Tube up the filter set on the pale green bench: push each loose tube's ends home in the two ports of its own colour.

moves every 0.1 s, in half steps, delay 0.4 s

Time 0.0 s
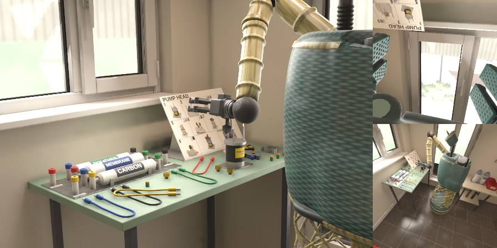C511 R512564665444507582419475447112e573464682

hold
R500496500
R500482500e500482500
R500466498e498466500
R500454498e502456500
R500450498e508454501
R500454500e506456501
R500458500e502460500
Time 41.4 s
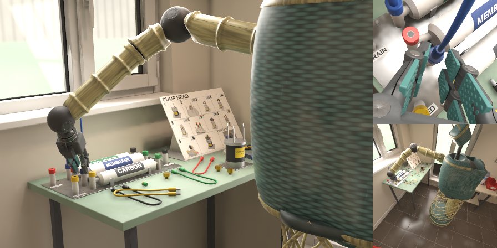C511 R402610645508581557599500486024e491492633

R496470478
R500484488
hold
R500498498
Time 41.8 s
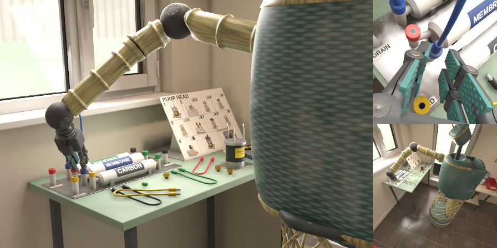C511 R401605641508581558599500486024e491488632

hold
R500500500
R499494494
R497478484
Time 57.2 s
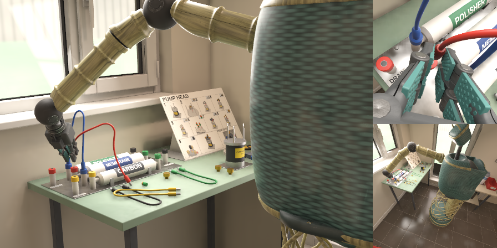C511 R392601652509577563599500485014e480481609

hold
hold
hold
hold
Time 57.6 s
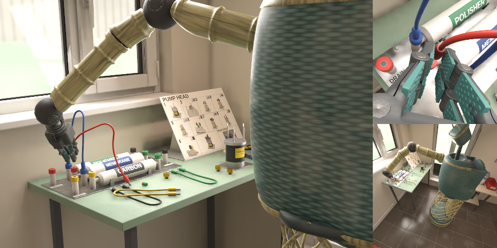C511 R392601652509577563599500485014e480481609

hold
hold
hold
R500506498
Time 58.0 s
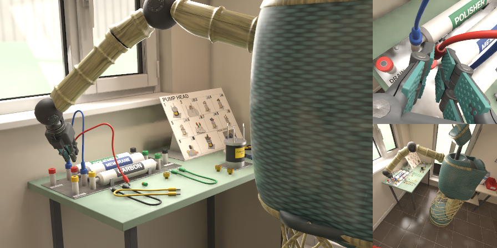C511 R392601652509577563599500485014e480481609

R498512498
R498520498
R498526498498500500500
R500524500
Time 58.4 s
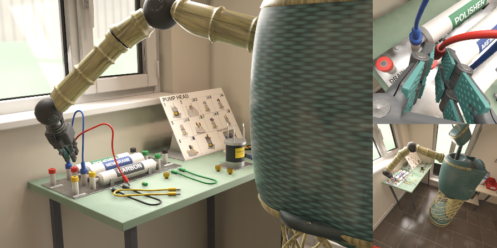C511 R392601652509577563599500485014e480481609

R500518500
R500514500
R500508500
R500504500
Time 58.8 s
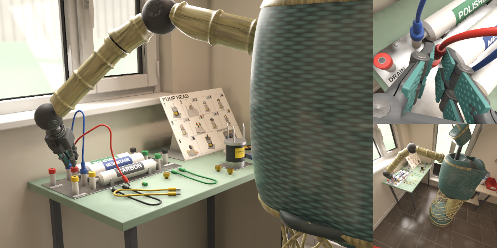C511 R392606651509577563599500485014e479485609

hold
hold
hold
hold
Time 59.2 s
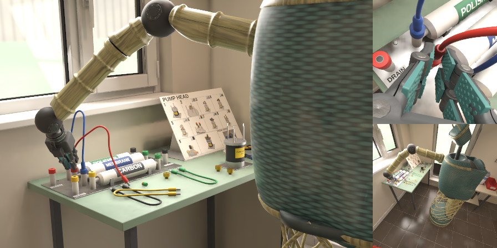C511 R392608652509577563599500485014e479487609

hold
hold
hold
hold
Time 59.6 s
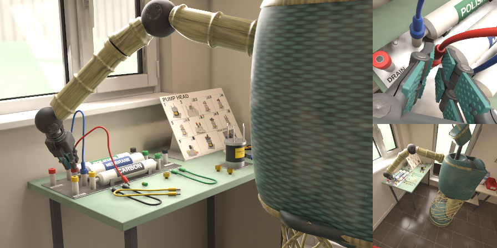C511 R392608652509577563599500485014e478487609

hold
hold
R500506500
R500512500
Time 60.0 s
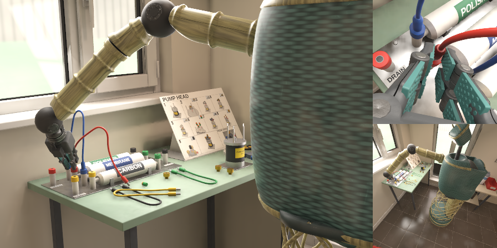C511 R392608652509577563599500485014e478487609

R500522500496500501500
R500532500
R500538502494500499500
R500540502
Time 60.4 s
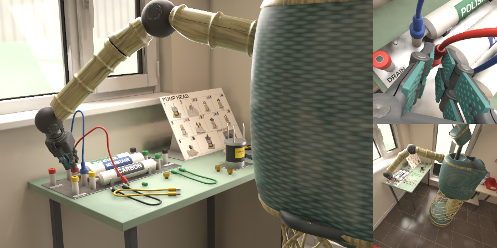C511 R392608652509577563599500485014e478487609

R500544502492498501500
R502546502
R502546502
R500536502
